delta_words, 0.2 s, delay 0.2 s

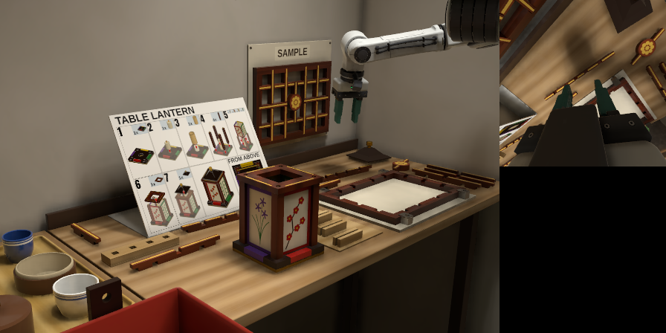R 295 325 1664, -4 98 18, 98 0 21, 44. Base. Camera 511, 0 28 96, 100 0 0

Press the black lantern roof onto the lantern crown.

R right 60 down 28 away 99 tipaway 3 cw 5 B500500500
